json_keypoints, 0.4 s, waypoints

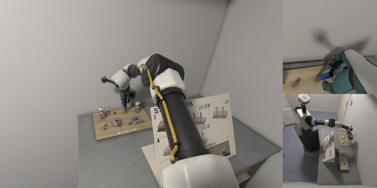R 551 -619 946, 0 1 -100, 31 -95 -1, 28, tips 15 25 124, 24 68 125, 6 68 125, -10 40 66, -22 39 59. Base. Head -55 26. Camera 90 -81 1405, 48 -73 -48, -81 -58 7
{"arm": {"points": [551.2, -620.1, 1066.3, 543.5, -596.8, 946.5, 558.1, -642.0, 946.2], "thumb": [14.9, 25.3, 124.0], "index": [24.0, 67.9, 125.3], "middle": [6.0, 67.9, 125.1], "ring": [-10.1, 40.0, 65.9], "little": [-21.7, 39.4, 59.2]}, "base": [0.0, 0.0, 0.000], "head": [-0.957, 0.452]}

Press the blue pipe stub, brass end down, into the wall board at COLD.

{"arm": {"points": [551.1, -619.7, 1062.7, 543.6, -596.5, 942.9, 558.1, -641.7, 942.6], "thumb": [15.1, 25.1, 124.0], "index": [24.0, 68.3, 125.3], "middle": [6.1, 68.3, 125.1], "ring": [-10.1, 40.1, 65.8], "little": [-21.5, 39.5, 59.2]}, "base": [0.0, -0.2, 0.000]}
